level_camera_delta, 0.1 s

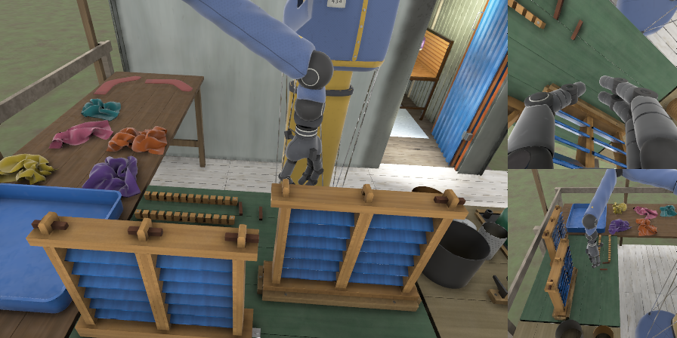R 162 599 741, 2 100 1, 88 -2 48, 22, tips 0 -23 176, 15 21 178, -15 22 178. Base. Camera 1613, 2 59 81, 100 -4 0

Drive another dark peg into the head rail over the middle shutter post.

R469536526500515500499t500500500i500500500m500500500 B500500500
